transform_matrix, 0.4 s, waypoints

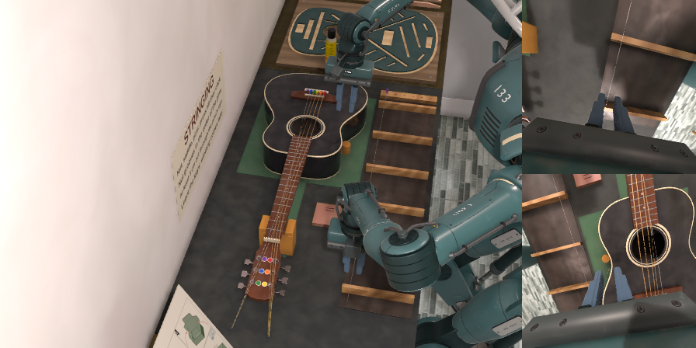R 448 -219 850, 2 14 -99, 100 -2 2, 20. L 363 211 757, -1 0 -100, -100 2 1, 16. Base. Camera 284 1338 2086, 17 -71 -69, -98 -22 -2
right matrix: 0.014 1.000 0.019 0.448 0.990 -0.017 0.139 -0.219 0.140 0.016 -0.990 0.850; gripper: 0.020
left matrix: -0.015 -1.000 -0.012 0.363 -1.000 0.015 -0.001 0.211 0.001 0.012 -1.000 0.757; gripper: 0.016
base: 0.000 0.000 0.000

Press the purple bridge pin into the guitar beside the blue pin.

right matrix: 0.007 1.000 0.015 0.393 0.999 -0.008 0.049 -0.365 0.049 0.014 -0.999 0.848
left matrix: -0.016 -1.000 -0.012 0.363 -1.000 0.016 0.000 0.211 0.001 0.012 -1.000 0.758
